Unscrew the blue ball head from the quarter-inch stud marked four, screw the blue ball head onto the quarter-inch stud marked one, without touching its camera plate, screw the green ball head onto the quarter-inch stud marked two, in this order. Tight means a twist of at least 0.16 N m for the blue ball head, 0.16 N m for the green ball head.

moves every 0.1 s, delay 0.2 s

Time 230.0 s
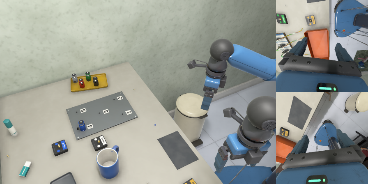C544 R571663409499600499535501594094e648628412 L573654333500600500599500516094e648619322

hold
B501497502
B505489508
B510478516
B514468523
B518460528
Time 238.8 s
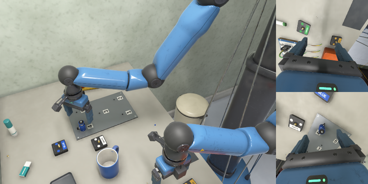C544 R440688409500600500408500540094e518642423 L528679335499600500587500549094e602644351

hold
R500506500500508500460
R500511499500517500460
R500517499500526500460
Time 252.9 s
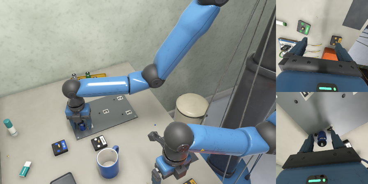C544 R440705408500600500599500483058e518642423 L528679335500600500587500549094e603644351

R500499500501551500500
R500500500501551500500
R500500500500551500500
R500499500500552500500
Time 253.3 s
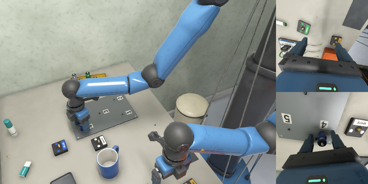C544 R440705408500600500558500418058e518642423 L528679335500600500587500549094e603644351

R500499500500552500500
R500500500500551500500
R500500500500547500500
R500500500500529500500
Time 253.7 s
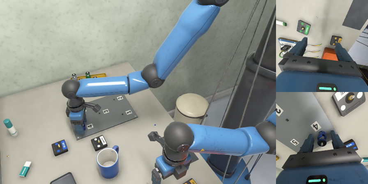C544 R440705408500600500482500402058e518642423 L528679335499600500587500549094e603644351

R501499500500510500500
hold
R500500500500500500460
R500500500500500500460
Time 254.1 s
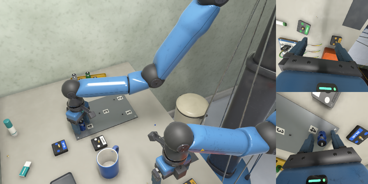C544 R440705408500600500457500410058e518642423 L528679335500600500587500549094e603644351

R500500500500500500460
R500500500500500500460
R500499500500500500460
hold
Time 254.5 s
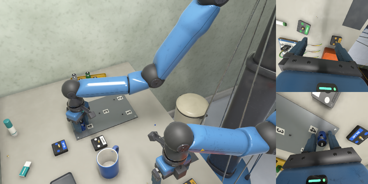C544 R440705408500600500457500410028e518642423 L528679335500600500587500549094e603644351

hold
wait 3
R500499500500478500500
R500499500500456500500
R500499500500449500500
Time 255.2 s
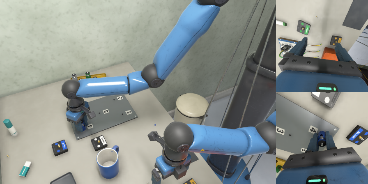C544 R440705408500600500469500405027e518642423 L528679335500600500587500549094e603644351

R500499500499448500500
R500499500499448500500
R500499500499449500500
R500499500499449500500
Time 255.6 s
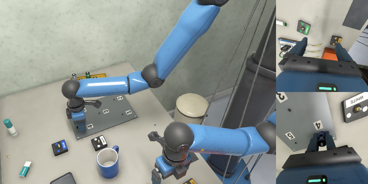C544 R440705408500600500546500411027e518642423 L528679335500600500587500549094e603644351

R500499500499449500500
R500499500499449500500
R500499500499448500500
R500499500499448499500
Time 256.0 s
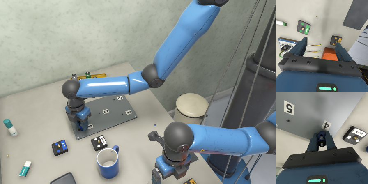C544 R440705408500600500595500470027e518642423 L528679335499600500587500549094e603644351

R500499500499449499500
R500499500499449499500
R500499500500449499500
R500499500500448499500
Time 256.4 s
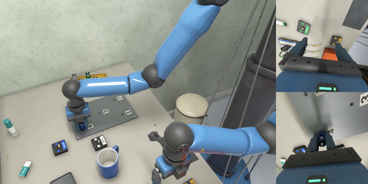C544 R440705408500600500588500547027e518642423 L528679335499600500587500549094e603644351

R500499500500448499500
R500499500500449499500
R500499500500453499531
R500499500500471499500
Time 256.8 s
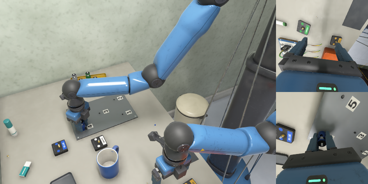C544 R440705408500600500528500596027e518642423 L528679335499600500587500549094e603644351

R500499500500490499500
hold
hold
hold
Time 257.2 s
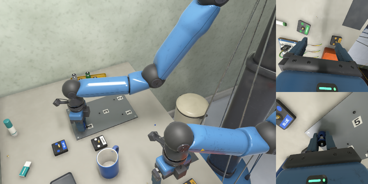C544 R439704408500600500502500600041e518642423 L528679335499600500587500549094e603644351

R501500500500500500500
hold
R501500500500504500500
R500500500500523500500
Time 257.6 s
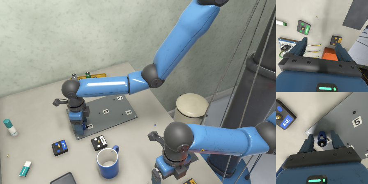C544 R440705408500600500502500600058e518642423 L528679335500600500587500549094e603644351

R500500500500544500500
R500499500500553500500
R500499501500554500500
R500500501500554500500
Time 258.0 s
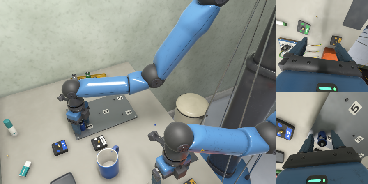C544 R440705408500600500555500583058e518642423 L528679335500600500587500549094e603644351

R501500500500555500500
R501500500500554500500
R500499500500554499500
R500499500500554499500
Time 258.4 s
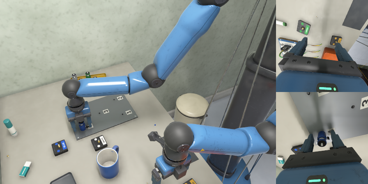C544 R440705408500600500599500515058e518642423 L528679335499600500587500549094e603644351

R500500500501555500500
R500500500501554500500
R500500500500554500500
R500499500500555500500
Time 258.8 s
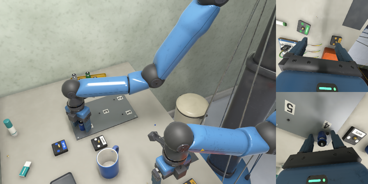C544 R440705408500600500577500437058e518642423 L528679335500600500587500549094e603644351

R500499500500554500500
R500499500500554500500
R500500500500554500500
R500500500500555500500
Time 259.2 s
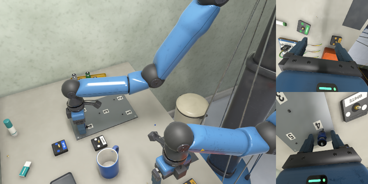C544 R440704408500600500505500400058e518642423 L528679335499600500587500549094e603644351

R501500500500555500500
R501500500500554500500
R500500500500554500500
R500499500500554500500
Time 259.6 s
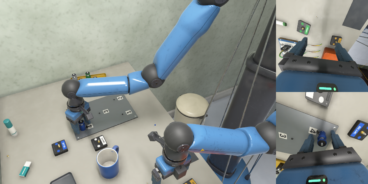C544 R440705408500600500429500430058e518642423 L528679335500600500587500549094e603644351

R500499500500554500500
R500500500500554500500
R500500500501554500500
R500499500501554500500
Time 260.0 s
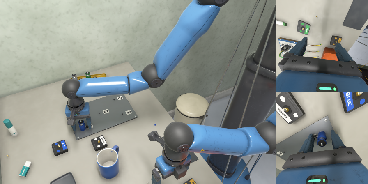C544 R440705408500600500400500506058e518642423 L528679335499600500587500549094e603644351

R500499500500555500500
R500500500500555500500
R501500500500550500500
R501500500500531500500
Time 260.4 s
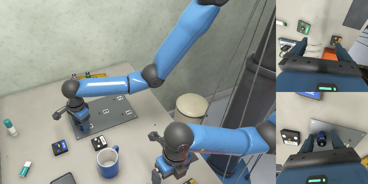C544 R439705408500600500438500578058e518642423 L528679335499600500587500549094e603644351

R500500500500511500500
hold
R500499500500500500460
R500499500500499500460
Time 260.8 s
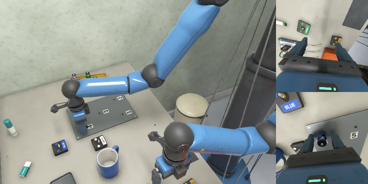C544 R440705408500600500462500593058e518642423 L528679335499600500587500549094e603644351

R500500500500499500460
hold
R500499500500500500460
R500499500500500500460
hold
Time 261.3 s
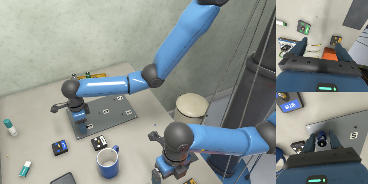C544 R440705408500600500461500592033e518642423 L528679335499600500587500549094e603644351

hold
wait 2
R501499500500477500500
R501499500500454500500
R501499500500446500500
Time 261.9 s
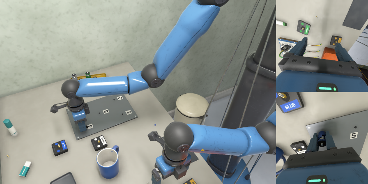C544 R439705408501600500457500590027e518642423 L528679335500600500587500549094e603644351

R500499500499446500500
R500499500499446500500
R500499500499445500500
R500499500499445500500
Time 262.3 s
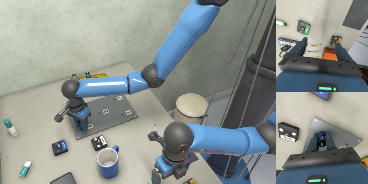C544 R440705408500600500405500530027e518642423 L528679335499600500587500549094e603644351

R500499500499446500500
R500498500499446500500
R500498500499445500500
R500498500499445500500
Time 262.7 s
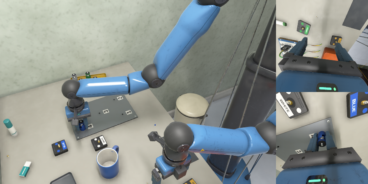C544 R440705408500600501414500449027e518642423 L528679335500600500587500549094e603644351

R500498500499446499500
R500498500499446499500
R500498500499446499500
R500498500499446499500
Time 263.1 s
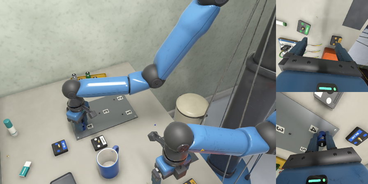C544 R440704408500600500480500402027e518642423 L528679335500600500587500549094e603644351

R500498500500445500500
R500498500500445500500
R500498500500446499500
R500497500500446500500
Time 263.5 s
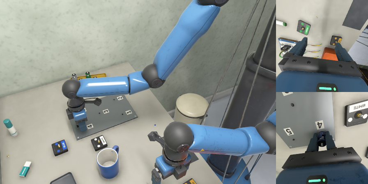C544 R440704408500600500560500420027e518642423 L528679335500600500587500549094e603644351

R500497500500446500500
R500500500500445500500
R501500500500445499500
R501499500500446499500
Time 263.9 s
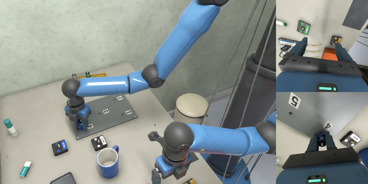C544 R439704408500600500600500490027e518642423 L528679335499600500587500549094e603644351

R500499500500446500500
R500500500499445500500
R501499500499445500500
R500499500500446501500
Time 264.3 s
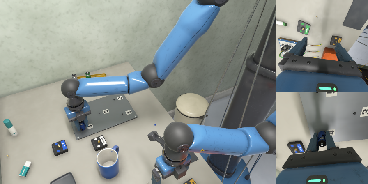C544 R439704408500600500574500568027e518642423 L528679335500600500587500549094e603644351

R500499500500450501500
R501499500500469500500
hold
R500500500500498500500
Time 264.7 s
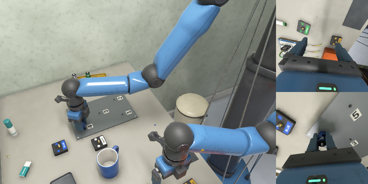C544 R439703408500600500506500600027e518642423 L528679335500600500587500549094e603644351

hold
hold
R504493502500501500500
R510486505
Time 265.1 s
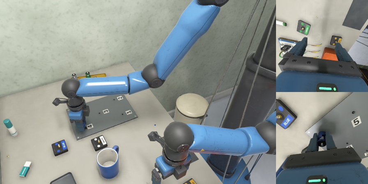C544 R440704408500600500502500600027e518642423 L528679335500600500587500549094e603644351

R521486510500502500500
R532490515500503500500
R539492519500503499500
R543493522500503499500
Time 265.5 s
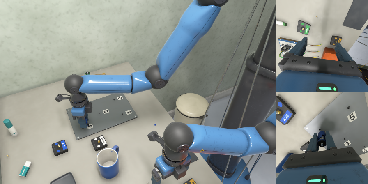C544 R446699411500600500504500600027e527647425 L528679335500600500587500549094e603644351

R545494522500504500500
R546494522500505500500
R543494521500506499500
R539495519500505499500
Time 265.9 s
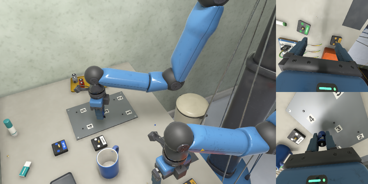C544 R465696421499600500510500600027e546652430 L528679335500600500587500549094e603644351

R531497515501504499500
R523498511501504499500
R513498506
R507499503500501500500
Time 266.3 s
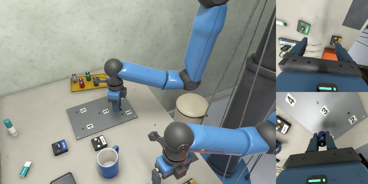C544 R481694428500600500517500599027e560654431 L528679335499600500587500549094e603644351

hold
R501500501
hold
hold
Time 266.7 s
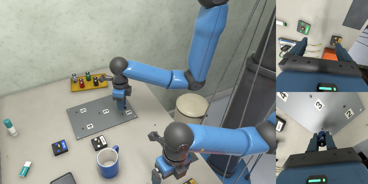C544 R484694429500600500519500598027e561654431 L528679335500600500587500549094e603644351

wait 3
R500500500
hold
hold
R500506500
R500512500
R500516500
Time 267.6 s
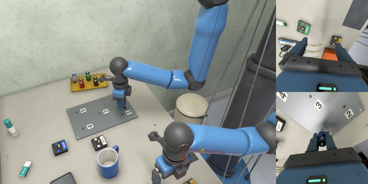C544 R484695429500600500519500598027e562654431 L528679335499600500587500549094e603644351

R500517500
R500514500
R500509500
R500506500
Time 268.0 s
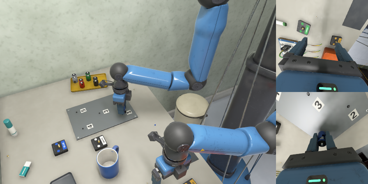C544 R484702429500600500519500598027e563654431 L528679335499600500587500549094e603644351

R500504500
R500503500
R500503500500504500500
R500502500500523500500
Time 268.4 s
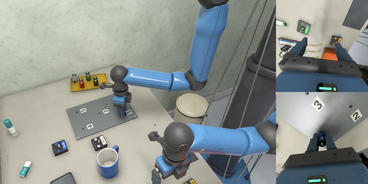C544 R484704430500600500519500598027e563654431 L528679335499600500587500549094e603644351

R500501500500544500500
R500502500500553500500
R500502500500555500500
R500502500500555500500
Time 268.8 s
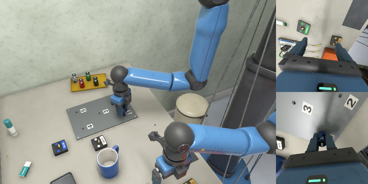C544 R484704430500600500568500573027e563654431 L528679335499600500587500549094e603644351

R500502500500555500500
R500502500500555500500
R500502500500555500500
R500502500500555500500
